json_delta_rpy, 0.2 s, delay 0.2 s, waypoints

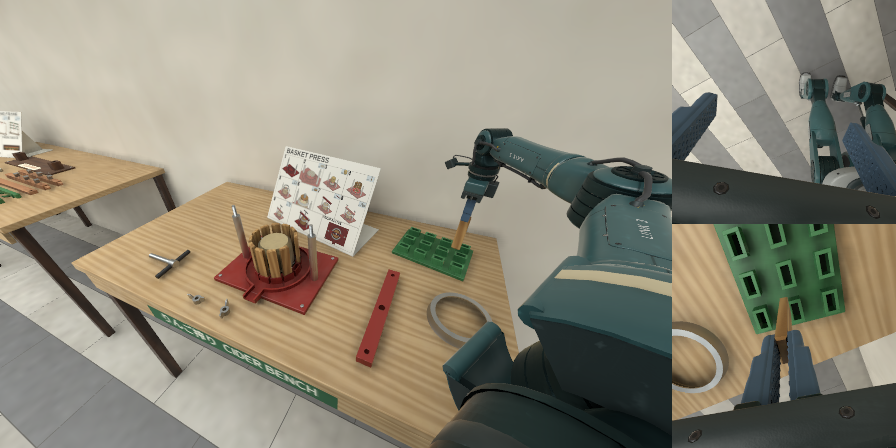R 370 -697 180, 1 0 -100, 31 -95 0, 9. L 363 326 392, -1 -1 -100, -15 -99 1, 110. Base. Head -35 34. Camera 101 -51 551, 68 -48 -56, -58 -82 0

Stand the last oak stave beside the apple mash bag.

{"right": {"position": {"x": 57.5, "y": 81.8, "z": 20.0}, "rotation": {"roll": -0.2, "pitch": 0.2, "yaw": -12.0}, "grip": 0.00}, "left": {"position": {"x": 0.6, "y": 0.2, "z": -0.5}, "rotation": {"roll": -0.1, "pitch": -0.1, "yaw": 0.0}}, "base": {"forward": 0.1, "left": 0.0, "turn_left": 0.0}, "head": {"pan": 0.2, "tilt": 0.0}}
